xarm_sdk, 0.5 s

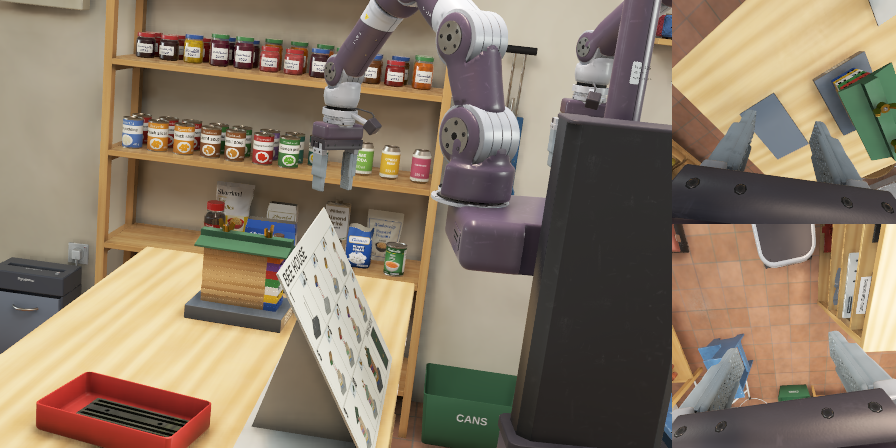R 346 -59 357, 0 0 -100, 0 100 0, 94. L 375 418 260, 0 0 -100, -61 79 0, 60. Base. Camera -1407 432 611, 97 -2 -24, 1 -99 10
right.set_servo_cartesian([345.5, -58.5, 356.5, -179.9, -0.1, -180.0])
right.set_gripper_position(850)
left.set_servo_cartesian([374.9, 417.8, 259.9, 179.9, 0.1, -142.4])
left.set_gripper_position(544)
base.move(0.0, 0.0, 0.0)

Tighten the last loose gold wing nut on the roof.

finish()
